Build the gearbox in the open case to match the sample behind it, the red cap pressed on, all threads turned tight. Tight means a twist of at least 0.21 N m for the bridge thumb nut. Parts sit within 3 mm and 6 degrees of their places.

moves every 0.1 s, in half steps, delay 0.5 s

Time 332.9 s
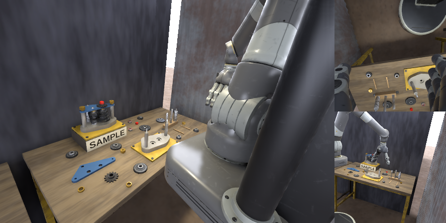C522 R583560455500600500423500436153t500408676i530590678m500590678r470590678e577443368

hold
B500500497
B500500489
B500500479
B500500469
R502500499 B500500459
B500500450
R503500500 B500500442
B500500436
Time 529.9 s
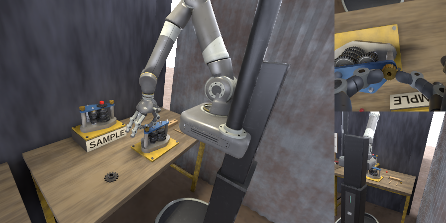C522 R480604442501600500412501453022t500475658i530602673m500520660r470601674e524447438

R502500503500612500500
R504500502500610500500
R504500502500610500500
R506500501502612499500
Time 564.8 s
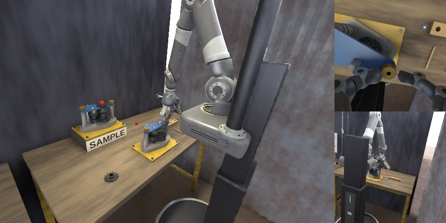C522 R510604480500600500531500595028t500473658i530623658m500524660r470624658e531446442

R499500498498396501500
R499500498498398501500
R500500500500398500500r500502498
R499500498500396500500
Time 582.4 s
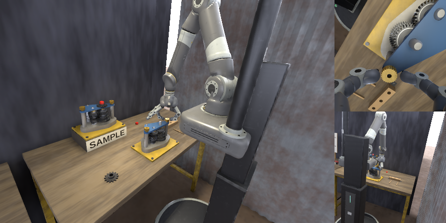C522 R509607480500600500400500505036t500469658i530625657m500528660r470624657e539448453

Rm500499499
Rt500505496i500497503m500488494r500497503
Rt500514493i500493506m500479487r500494505
Rt500519490i500493506m500472482r500493506
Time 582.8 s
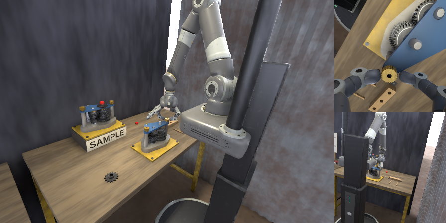C522 R510607480500600500400500506028t500472658i530625657m500524661r470624657e539448453

R500498500500524500500i500492506m500473483r500492506
R501498502500566500500t500519491i500492506m500472483r500492506
R501498502500594500500i500492506m500471483r500492506
R501498502500604500500i500492505r500492505
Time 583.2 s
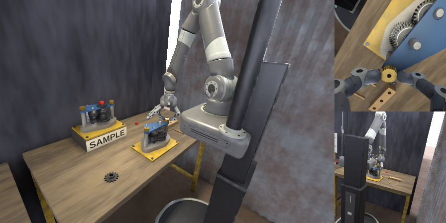C522 R509607480500600500400500506024t500473657i530622659m500520659r470622659e539448454

R501498502500604500500i500492505r500492505
R500498500500604500500i500492505r500492505
R500500500502604499500i500492505r500492505
R500500500502602499500i500492504r500492504
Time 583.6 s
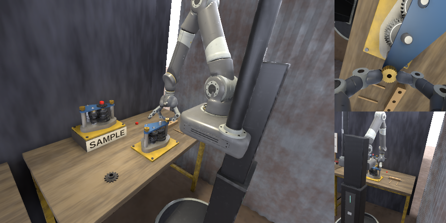C522 R510607480500600500412500548023t500474657i530613666m500520659r470613666e536448452

R498500501500578500500r500493503
R500500503500538500500
Ri500496502r500496502
R501500502
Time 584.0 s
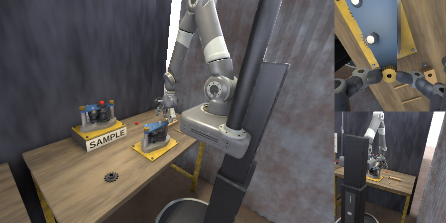C522 R510607480500600500475500597023t500474657i530604672m500520660r470604672e531447447

hold
R501500502499508498500
R501500502499524498500
R501498502500526500500t500510496m500484492
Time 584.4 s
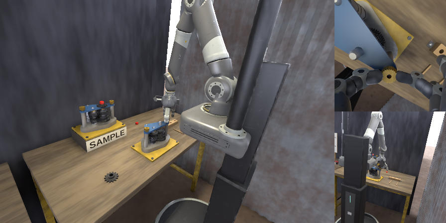C522 R510607480500600500511500599023t500474657i530597675m500520660r470596675e529448445

R501498502500514500500t500500499m500499500
R501498502t500498500m500501500
Rt500498500m500502500
Rt500497500m500503500
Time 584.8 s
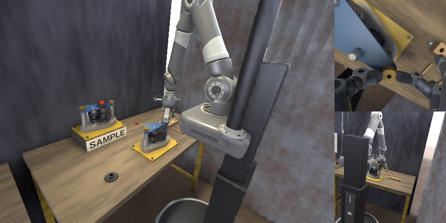C522 R510607480500600500519500598023t500474657i530595677m500520660r470594676e528448445

Rt500495500i500509496m500507499r500509496
Ri500517491r500519490
Rt500497500i500517490m500504500r500523486
Rt500501500i500515490r500519487
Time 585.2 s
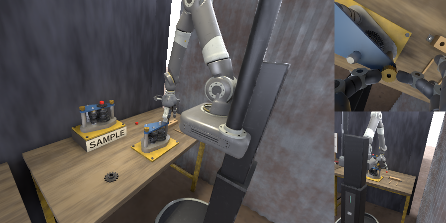C522 R510607480500600500525500597028t500471658i530595677m500522661r470594676e528448444

R500500500500474500500i500513491
R500500500500440500500i500512491r500508493
R497500500500422500500i500508493
R499500498498418501500
R499500498498418501500r500502498
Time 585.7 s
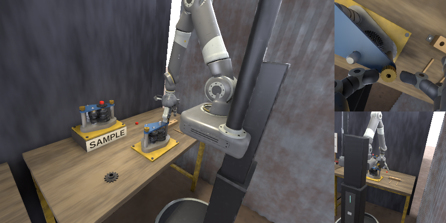C522 R510607480500600500525500597038t500467658i530610668m500528660r470614666e528448444

R500502500500420500500
R500502500500446500500i500501499
R500500500500480500500
hold
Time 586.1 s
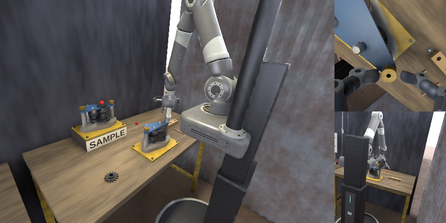C522 R510607480500600500478500598036t500469657i530623659m500528660r470623658e532447447

hold
Rt500502500m500498500
Rt500505500m500495500
Rm500495500
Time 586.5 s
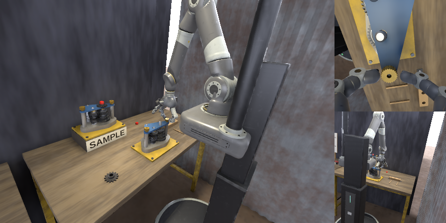C522 R510607480500600500435500576036t500469658i530624657m500528660r470624657e534447449

Rt500504500m500495500
Rt500498500m500495500
R498500501m500495500
Rt500503498i500498502m500493496r500499501
Rt500512494i500494505m500483490r500494505
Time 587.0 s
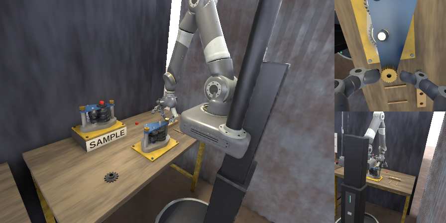C522 R510607480500600500435500576031t500471658i530625657m500526660r470624657e534447449

Rt500519491i500493506m500474483r500493506
R500500500500532500500t500519491i500492506m500474483r500492506
R500498500500576500500t500519491i500492506m500472483r500492506
R501498502500600500500t500519491i500492506r500492506
